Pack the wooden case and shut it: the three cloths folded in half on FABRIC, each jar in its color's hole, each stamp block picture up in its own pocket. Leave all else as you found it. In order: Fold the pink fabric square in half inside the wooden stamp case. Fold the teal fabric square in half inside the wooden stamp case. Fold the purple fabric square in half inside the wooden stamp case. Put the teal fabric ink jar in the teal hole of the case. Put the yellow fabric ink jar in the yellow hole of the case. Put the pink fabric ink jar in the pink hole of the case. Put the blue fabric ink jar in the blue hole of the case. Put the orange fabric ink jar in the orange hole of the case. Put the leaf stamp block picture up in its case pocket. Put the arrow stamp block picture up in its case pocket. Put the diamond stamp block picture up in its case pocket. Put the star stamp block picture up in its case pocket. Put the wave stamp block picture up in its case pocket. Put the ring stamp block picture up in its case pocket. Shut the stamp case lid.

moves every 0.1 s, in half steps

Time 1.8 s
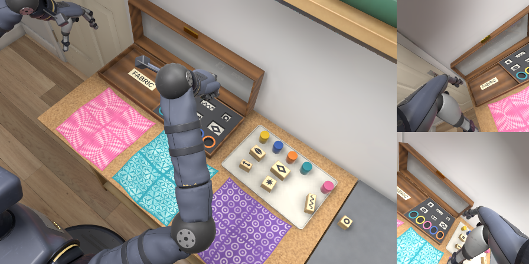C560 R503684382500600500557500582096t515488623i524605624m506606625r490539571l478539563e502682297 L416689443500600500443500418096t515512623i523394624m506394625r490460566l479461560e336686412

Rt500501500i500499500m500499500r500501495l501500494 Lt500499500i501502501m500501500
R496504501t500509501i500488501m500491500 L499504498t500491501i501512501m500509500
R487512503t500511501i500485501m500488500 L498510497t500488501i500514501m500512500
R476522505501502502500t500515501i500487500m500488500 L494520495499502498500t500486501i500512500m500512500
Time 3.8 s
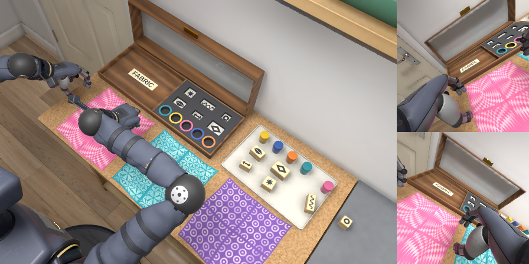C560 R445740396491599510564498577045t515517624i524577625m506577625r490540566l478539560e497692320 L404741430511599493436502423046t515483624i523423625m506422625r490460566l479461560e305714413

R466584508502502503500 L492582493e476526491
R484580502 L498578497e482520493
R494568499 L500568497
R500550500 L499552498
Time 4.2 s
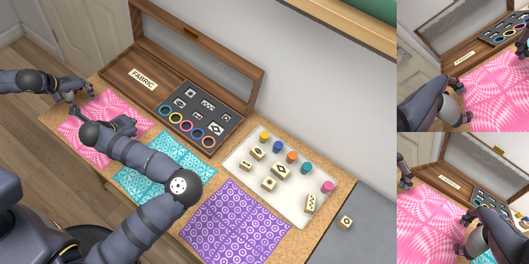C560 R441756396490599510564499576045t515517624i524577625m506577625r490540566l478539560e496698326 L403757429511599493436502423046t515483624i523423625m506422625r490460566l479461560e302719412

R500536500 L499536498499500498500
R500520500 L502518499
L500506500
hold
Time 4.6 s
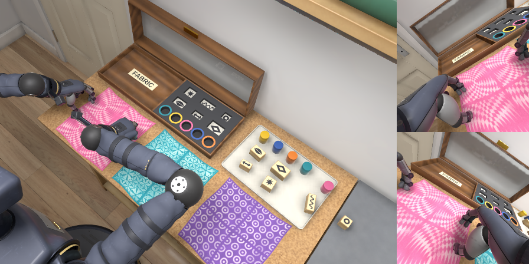C560 R441760396490599510564499577045t515517624i524577625m506577625r490540566l478539560e497701327 L403760429512599492436502423046t515483624i523423625m506422625r490460566l479461560e301721411

hold
hold
R500506500 L502506499501500502500
R499514498499500498500 L502516499
R499520498 L502522499500500503500
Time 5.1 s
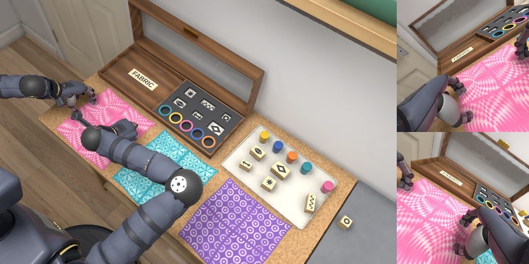C560 R441762396491599510564499577045t515517624i524577625m506577625r490540566l478539560e496702328 L403762429511599493436501423046t515483624i523423625m506422625r490460566l479461560e301721412

R499522498498500497500 L500522500501500504500
R500518500 L502518499
R500512500 L502514499
R500510500498500501500
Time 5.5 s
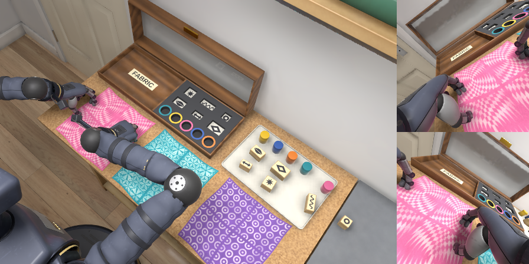C560 R441764396492599509564498577045t515517624i524577625m506578625r490540566l478539560e496703329 L404764429510599494436502423046t515483624i523423625m506423625r490460566l479461560e302722412

Rt501499501m500500501
R501508502 L500512500m501500501
R500506500
L500510500t501500500
R500506500t501498500
Rm500500501
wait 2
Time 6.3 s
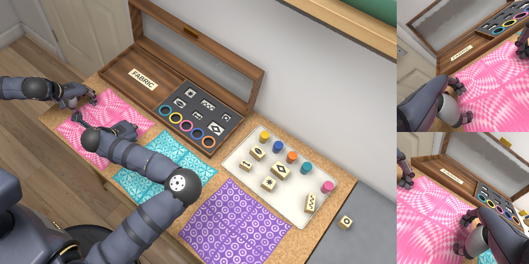C560 R441764396492599509564498577045t515516624i524577625m506577625r490540566l478539560e496703329 L404764429510599494436501423046t515484624i523423625m506423625r490460566l479461560e302722412

Rt500504500i500495500m500495500 Lt500495500i500505500m500504501
Rt500505500
Ri500495500m500495500 L499508498m500505500
R500506500t500505500i500495500m500495500 Lt500496500i500505500m499500500
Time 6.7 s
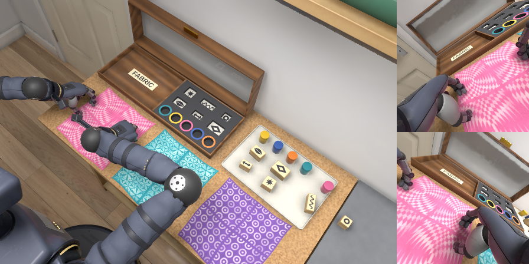C560 R441764396492599509564498577039t515519625i524572625m506575625r490540566l478539560e496703329 L404764429510599494436502423040t515481624i523427625m507424625r490460566l479461560e302722412

Rt500505500i500495500m500495500 Lt500496500
Rt500505500i500495500m500495500 Lt500496500i500504500
R500504500t500506500i500495500m500495500 L500510500t500495500i500505500
R500506500t500506500i500495500m500495500 Lm501500500
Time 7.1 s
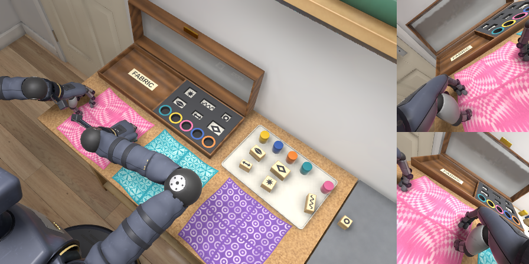C560 R441764396492599509564498577029t515524625i524565625m507570625r490540566l478539560e496703329 L404764429510599494436502423036t515479625i524433625m506423625r490460566l479461560e302722412

Rt500506500i500495500m500495500 Lt500495500i500505500
Rt500506500i500495500m500495500 Lt500494500i500505500
Rt500507499i500495500m500495500 Li500505500
Rt500507499i500495500m500495500 Lt500499499i500505500
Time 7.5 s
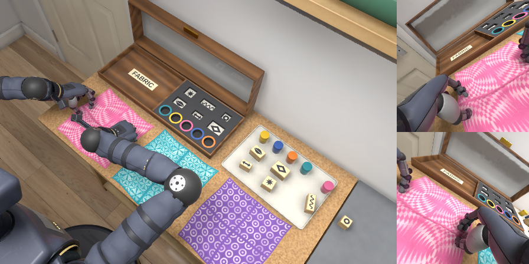C560 R441764396492599509564498577017t515530625i524559626m507566625r490540566l478539560e496703329 L403764429509599493436501423032t515478625i524439625m507423625r490460566l479461560e302722412

Rt500506500i500495500m500495500 L501508502i500505500
Rt500504500i500494500m499495500 Li500505500
Rt499504500i500494500m499500500 Li500505500
Rt499506500i500494500 L500508500t500499500i500505500
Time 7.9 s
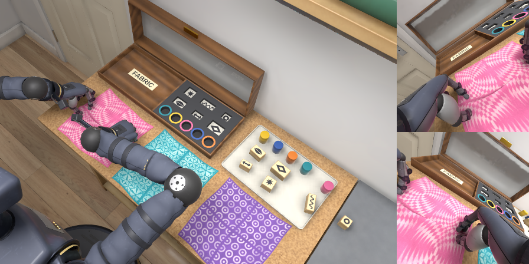C560 R441764396492599509564498577008t515535625i524553626m506564625r490540566l478539560e496703329 L404764429510599493436501423030t515479624i524445626m507424625r490460566l479461560e302722412

Ri500494499 Li500505500
Rt500506499i500494498 Li500506500
Rt500508499 L500510500i500506499
Rt500507499i499497499 Lt501490499i499505498m499504500r500500499l500500499
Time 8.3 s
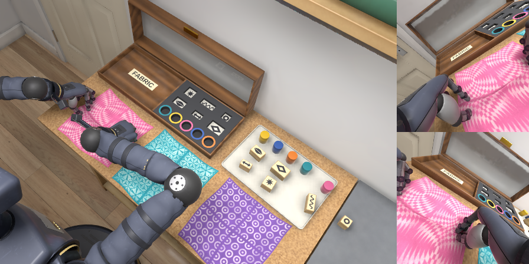C560 R441764396492599509564499577004t515538625i525550625m506565625r490540566l478539560e496703329 L404764429510599494436501423027t515479624i524451625m507424625r490460566l479461560e302722412

Rt502520492i496491497m500492497r500500498l500500498 Lt503472492i496511494m499513497r500500497l500500497
Rt505535481i493483492m499484493r500500497l501500497 Lt505457483i494516491m499521494l501500497
Rt507542473i492477488m499479490 L500508500t505462481i495517491m499521493r500500497
Rt506536476r500500497l501501497 Lt505465482i494519490m500514495r500500497l501499497
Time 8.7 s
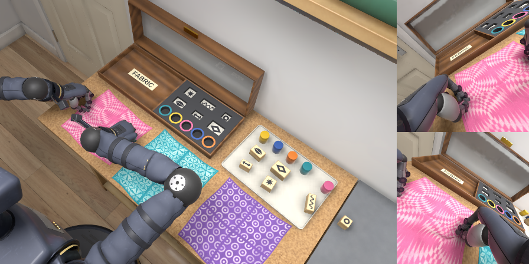C560 R440764396491599509564499577000t515551621i523546624m505560624r490540563l479539557e496703329 L404765429510599493436501423000t515462621i523453624m505445618r490460563l479461557e302722412

Rt506533478r500500497 Lt505467482m500507498
Ri493481489l501500498 L500508503t505466481i492521488m500505500r500500497
R504506499r500500497l500500498 Lt505465480m500505499r500500497l500500498
R504508499l500500498 Lt505465480m500505498l500500498
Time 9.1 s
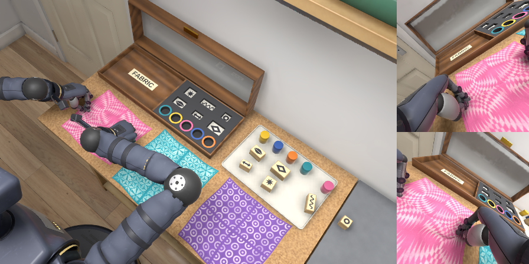C560 R440764396491599509564499577000t514551621i523545624m504560624r490540560l479540554e496703329 L404765429510599493436501423000t516460621i524453625m506449619r490460559l479460554e302722412

Rr500501497l500500498 Lt505464480m500506498r500499497l500499498
Rr500501497l500501498 Lm499506498l500499498
R506508501m501482491 Lt505465479
Rr499501498 L500510503t506465479m499507497r499499499l500499499
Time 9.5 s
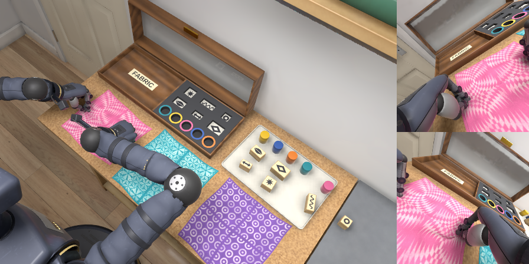C560 R440764396491599509564499577000t514551621i523546624m506560624r490541557l479540552e496703329 L404765429510599493436501423000t515458622i525452625m505449619r490459557l478459552e302722412

Rl500501499
Rt506532478r500501499 Lr500498499
Rt507531479r500502499l500501499 L500508503
R501506502i493482490
hold
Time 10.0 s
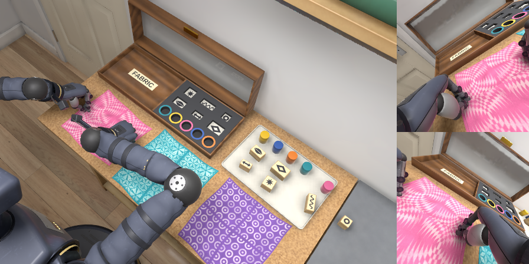C560 R441764396492599509564499577000t514553620i523545624m510559624r490543556l478542551e496703329 L404765429510599493436501423000t515458622i525452625m505449620r490457556l478458551e302722412

hold
Rt507532478
hold
L500510503
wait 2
R503500500 L500502503
R503492500 L500494503
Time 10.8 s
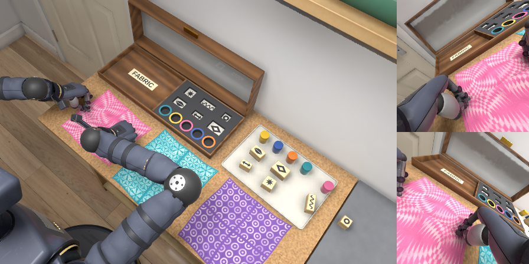C560 R441764396492599509564499577000t514553620i523545624m510559624r490543556l478542551e496703329 L404765429510599493436501423000t515458622i525452625m505449620r490457556l478458551e302722412

R504480502 L501482502
R503468500t506529481i493483490m495484491 L500468500t505468481i491520489m500505497
R502460499t505522487i494486493m496487493r500500499 L499458498t504474487i493517491m500502499r499499499l500499499
R500454500498500501500t504518490i495489494m498489494 L500454500t503482492i494513494m500499501r499499498l500499498
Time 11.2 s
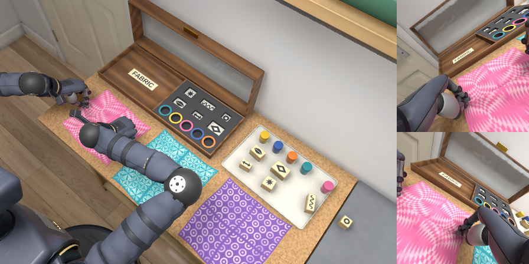C560 R441758396491599509564499577000t513554620i523544623m505559624r490543556l478542551e496700328 L404759429510599493436501423000t515458622i525452625m506449620r490457556l478458551e302721412

R501454502t506521488i495488494m500487494 L498452501498500501500t502486495i495511495m500497502l500500499
R500452503t506526484i494487493m499485492 L500452503r500499500
R500452503t507529480i494487492m499483491r500500501 L500452503r500500501
R500452507t508531479i494486491m500483490 L499452506
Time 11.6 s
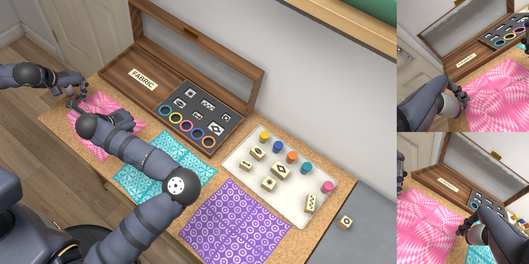C560 R441747397491599508564500577000t514555620i522543623m506558624r490543556l478542551e495695326 L403747429509599493436500423000t513456622i523451625m506444622r490456555l478458550e304718413

R501454512i495486491 L498452511l500500501
R501454514t505523486i497490493m498487493r499501498l500501499 L498454514
R501456517t503516492i498494495m498490495l500501498 L499456518e508482501
R501458522t502508497i500498497m499495498 L499456521l501500500e508482501
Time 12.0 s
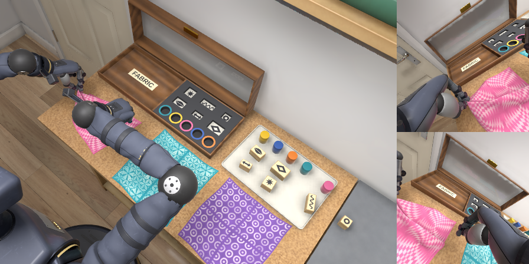C560 R442738400491599508564500577000t513556620i522543621m504559624r490544555l478543550e493692326 L403739432509599492436500423000t513456622i523450625m506444622r490457556l477458551e305714413

R501458524t502500502i502502500m501499500r500501498l500501498 L500458523e508482501
R501462524t500491505i502507502m501503501 L500462523
R500468520t500490504m501502501r500500501l501499502 L499468521
R501472517t500491503r500499504l501498504 L498472517
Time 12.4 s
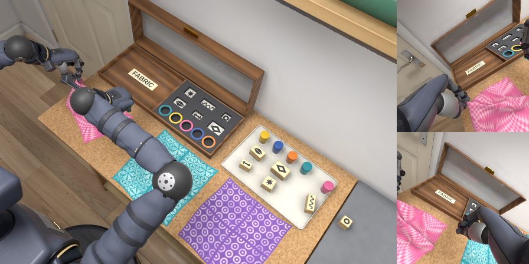C560 R442729405491599507564500577000t514554622i524547622m505563626r490544554l478543549e490689327 L403730438509599492436500423000t513456622i523450625m506444622r490456556l478458551e307711413

R500478513r500498505l501498505 L500478513
R500484510i501502501r500498504l501498504 L499484508
Rr500499503
L501498502
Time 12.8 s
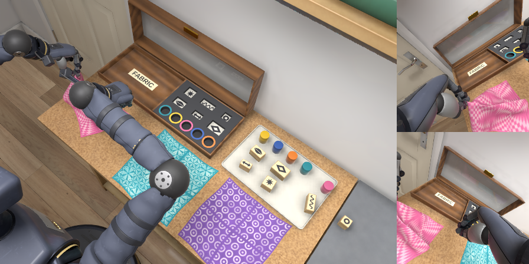C560 R442727407491599508564500577000t513550623i525548622m505562626r490541559l478540554e488688328 L403727439509599492436500423000t513456622i523450625m506444622r490456556l478458551e308710414

hold
Rm500499499l500500501 L500500500
hold
Rm500499499
Rl501500500
Rt501495501
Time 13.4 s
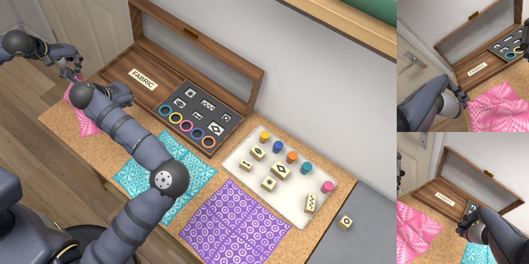C560 R442727407491599508564500577000t512549624i525549622m505561625r490542560l478540555e488688328 L403727439509599492436500423000t513456622i523450625m506444622r490456556l478458551e308710414

Rt501492502i502506502m500496497
Rt499475503i501525505m499486485r500499501
Rt497458501i498542503m500481467r500499503l500500502
Rt501453498i493542500m501487459r500499505l500500503
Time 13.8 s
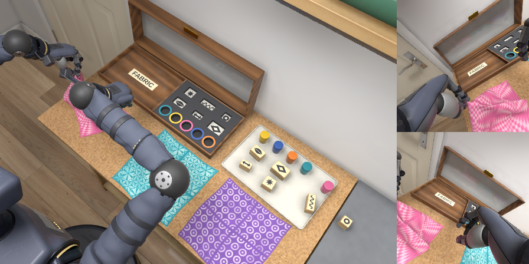C560 R442727407491599508564500577018t512526627i527572627m505547608r490541561l479540555e488688328 L403727439509599492436500423000t513456622i523450625m506444622r490456556l478458551e308710414

Rt503465497i493533496m501497467
Rt503478495i492518496m500501483
Rt502490497m500501493r500500502l500500502
Rt500495499r500500501
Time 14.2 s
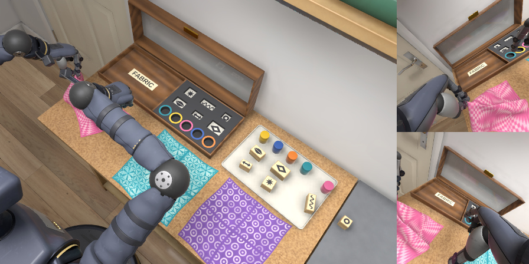C560 R442727407491599508564500577069t514490623i517605623m506543575r490540565l478540558e488688328 L403727439509599492436500423000t513456622i523450625m506444622r490456556l478458551e308710414

Rt502498500i498500500
Rt501500501i499500501l501499501
Ri499500501
hold
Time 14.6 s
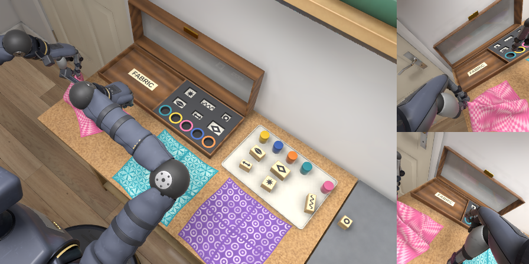C560 R442727407491599508564500577072t516488623i515606624m506544574r490540566l479539560e488688328 L403727439509599492436500423000t513456622i523450625m506444622r490456556l478458551e308710414

hold
R497502500500500503500t500509501i500491501 L498502501
R493506500t499513501i500489501 L494508502
R488512504501502502500t500514501i500488501 L490516503499500498500
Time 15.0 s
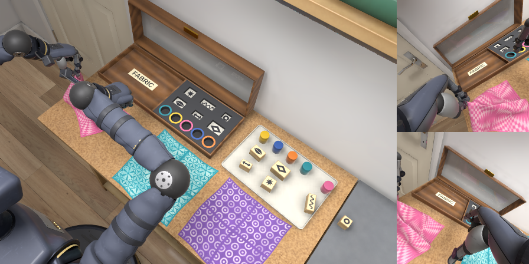C560 R441727407490599508564501577065t516491624i515600625m506544574r490540566l479539560e488688328 L402727439509599492436500423000t513456622i523450625m506444622r490456556l478458551e308711414

R481518505504504502500i500487500 L485522507
R475522507504504505500t500504499i500486500 L479528509
R472528506504504505500t500502498i500489500 L477534510499502498500
R469532506504506505500t500509499 L476540508
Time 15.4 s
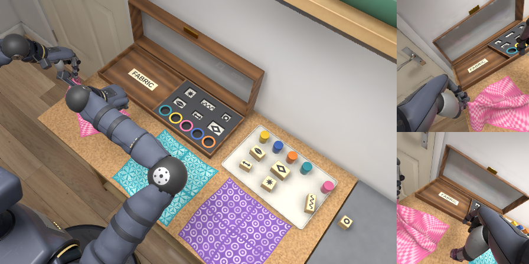C560 R437731408488599510566501575044t515504625i515583625m506544574r490540566l479539560e487690331 L399733441510599492436500423000t513456622i523450625m506444622r490456556l478458551e303714412

R466534505505506504500t500503500i500499500 L476544508
R469536506505506504500t500512500i501486499m501500499r500500499l500500499 L478546507499500498500
R475538504504506505500t500503500i500499500m501500500r500500501l499500500 L479548506
R478538501504508505500t500504500r500500501l499500500 L481548505
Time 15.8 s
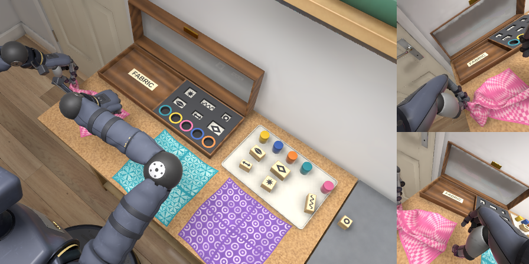C560 R430740410485598514570500571029t515514625i516572625m506544574r490540566l479539559e484692335 L394743443511599491436500424000t513456622i523451625m506444622r490456556l478458551e297719409

R478534501504508505500m500500501r500500501l500500501 L482544503499500498500
R480528500502506503500l501500500 L486538501
R484524499501504502500r500500499 L488534501
R490520500501504502500 L491524502
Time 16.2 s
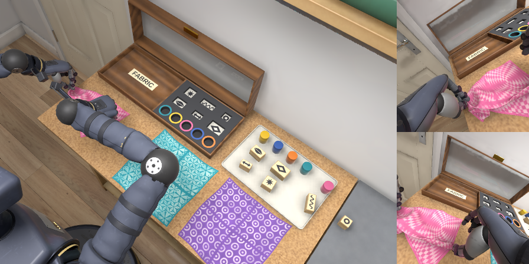C560 R426746410484597517573501568032t515514625i515579625m507544574r490540567l479539560e482695338 L391751443512599490435500424000t513456622i523451625m506444622r490456556l478458551e293722406

R493514500 L493518500
R496508501 L497510500
R497502500
hold
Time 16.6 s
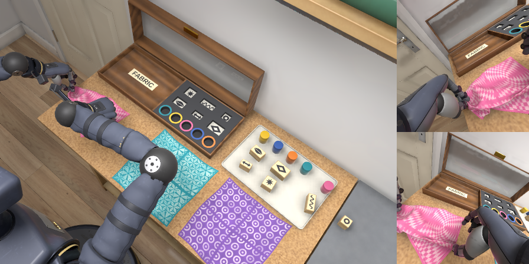C560 R424748410483597517574501567032t515514625i515579625m506544575r490540566l479539560e481696339 L390755443512599490436500424000t513456622i523451625m506444622r490457556l478458551e292723405

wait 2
R500500500
R497506500500498500500
R493512500500494503500
R486518501498492504500
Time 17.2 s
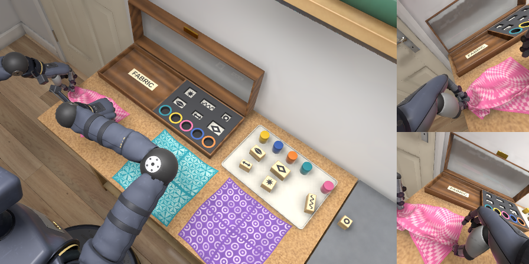C560 R423750410482597516572502569032t515514625i515579625m506544575r490540566l479539560e481697340 L389755443512599490436500424000t513456622i523451625m506444622r490457556l478458551e292723406

R484520499497490502500
R486524498497490502500
R490526500497492502500
R497524500498496501500
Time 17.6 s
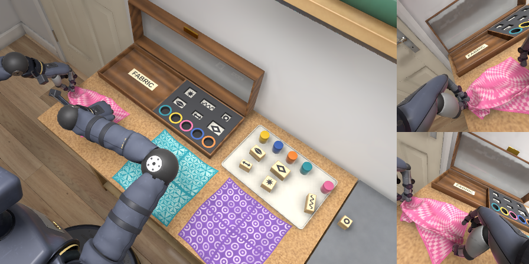C560 R420755410479597513568505573032t515514625i515579625m506544575r490540566l479539560e481700341 L390755443512599490436500424000t513456622i523451625m506444622r490456556l478458551e292723406

R502520499
R503512498
R502506499
hold
